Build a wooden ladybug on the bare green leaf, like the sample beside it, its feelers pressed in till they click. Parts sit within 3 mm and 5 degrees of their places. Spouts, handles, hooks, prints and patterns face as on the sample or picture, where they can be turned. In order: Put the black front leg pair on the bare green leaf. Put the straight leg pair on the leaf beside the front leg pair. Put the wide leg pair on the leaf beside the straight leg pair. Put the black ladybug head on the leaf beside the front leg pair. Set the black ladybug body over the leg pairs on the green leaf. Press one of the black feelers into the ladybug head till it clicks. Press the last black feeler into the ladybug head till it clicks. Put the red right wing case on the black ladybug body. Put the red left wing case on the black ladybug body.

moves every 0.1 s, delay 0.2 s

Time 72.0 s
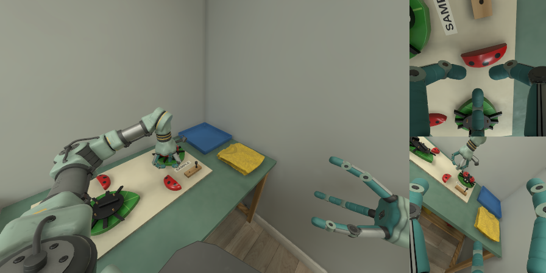C532 R574574301425512565563482575142t500418647i571541647m429541647e630603204 L461616371500600498589499454036t500526632i523487633m478487633e405573331

L551528534502508500500e561510520
L538528524501506500500e549514512
L522521513
L509513505
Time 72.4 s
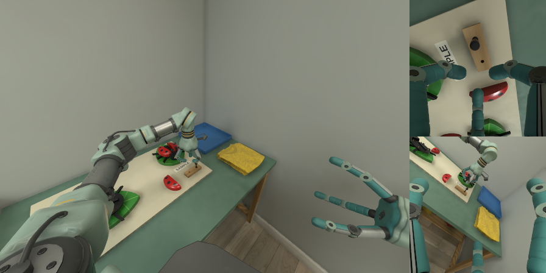C532 R573574301425512565563482575142t500418647i571541647m429541647e630603203 L483623385500600499583500444036t500526632i523487633m478487633e428573342

hold
L500502499
hold
hold
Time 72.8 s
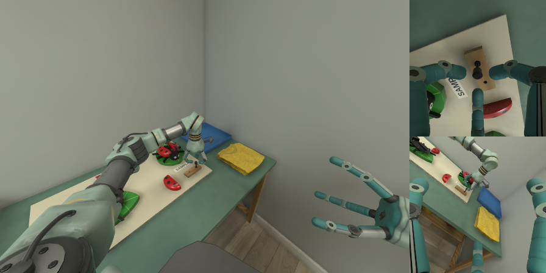C532 R573574301425512565563482575142t500418647i571541647m429541647e630603203 L488629389500600500582500442036t500526632i523487633m478487633e435576343

hold
L499502499t500495501i496502500m504502500
L499506499t500494501m505503500
L498514499t500495500i496503500e502503500
